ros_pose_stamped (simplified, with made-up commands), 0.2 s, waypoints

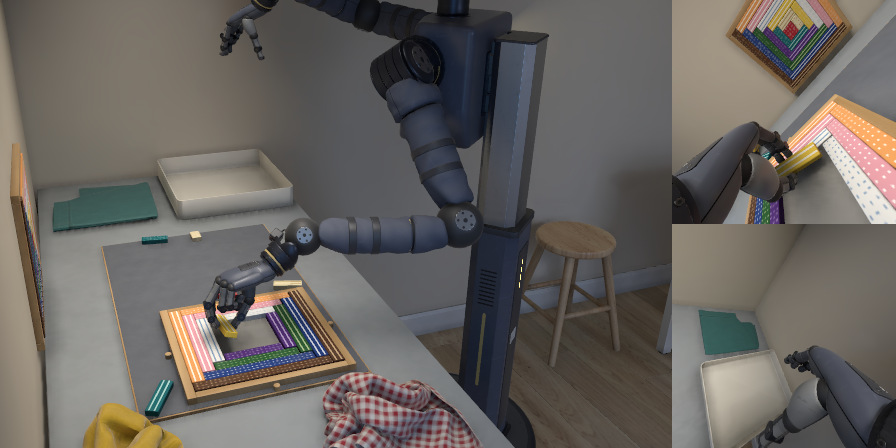R 622 4 430, 0 0 -100, 100 0 0, 96, tips 15 -12 123, 21 106 124, 4 106 125, -13 107 122, -28 104 102. L 240 631 58, 9 36 -93, -66 -67 -33, 21, tips 15 -29 124, 24 -65 126, 6 -65 125, -10 -40 63, -21 -39 57. Base. Camera -517 1609 804, 43 -81 -40, -88 -47 1
right_pose: {position: {x: 0.6220, y: 0.0043, z: 0.4302}, orientation: {x: -0.707, y: -0.707, z: 0.000, w: 0.000}}
right_gripper: {position: 0.0960}
right_thumb: {thumb_x: 0.0149, thumb_y: -0.0120, thumb_z: 0.1231}
right_index: {index_x: 0.0211, index_y: 0.1056, index_z: 0.1242}
right_middle: {middle_x: 0.0039, middle_y: 0.1063, middle_z: 0.1253}
right_ring: {ring_x: -0.0126, ring_y: 0.1067, ring_z: 0.1216}
right_little: {little_x: -0.0282, little_y: 0.1044, little_z: 0.1022}
left_pose: {position: {x: 0.2403, y: 0.6305, z: 0.0579}, orientation: {x: -0.915, y: 0.356, z: 0.026, w: 0.189}}
left_gripper: {position: 0.0212}
left_thumb: {thumb_x: 0.0154, thumb_y: -0.0288, thumb_z: 0.1244}
left_index: {index_x: 0.0237, index_y: -0.0652, index_z: 0.1256}
left_middle: {middle_x: 0.0061, middle_y: -0.0649, middle_z: 0.1253}
left_ring: {ring_x: -0.0096, ring_y: -0.0401, ring_z: 0.0628}
left_little: {little_x: -0.0209, little_y: -0.0391, little_z: 0.0567}
base: {forward: 0.0000, left: 0.0000, turn_left: 0.000}

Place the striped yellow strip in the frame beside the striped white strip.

right_pose: {position: {x: 0.6222, y: 0.0043, z: 0.4301}, orientation: {x: -0.707, y: -0.707, z: 0.000, w: 0.000}}
left_pose: {position: {x: 0.2410, y: 0.6296, z: 0.0468}, orientation: {x: -0.916, y: 0.350, z: 0.029, w: 0.193}}
left_gripper: {position: 0.0178}
left_thumb: {thumb_x: 0.0153, thumb_y: -0.0308, thumb_z: 0.1243}
left_index: {index_x: 0.0235, index_y: -0.0637, index_z: 0.1252}
left_middle: {middle_x: 0.0061, middle_y: -0.0632, middle_z: 0.1253}
left_ring: {ring_x: -0.0097, ring_y: -0.0402, ring_z: 0.0627}
left_little: {little_x: -0.0205, little_y: -0.0391, little_z: 0.0565}
base: {forward: 0.0000, left: 0.0001, turn_left: -0.001}
